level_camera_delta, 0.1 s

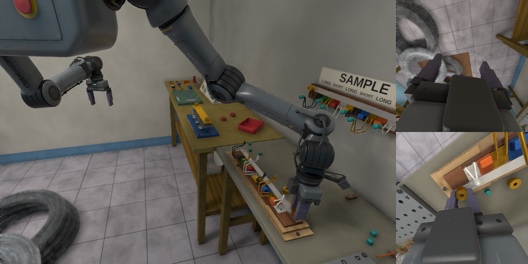R 310 512 461, 0 100 0, 9 0 100, 25. L -525 386 1087, 0 100 0, 99 0 -15, 94. Base. Camera 1387, 0 46 89, 100 0 0

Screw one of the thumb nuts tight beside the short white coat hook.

R499500499500544500475 L500500500 B500500500
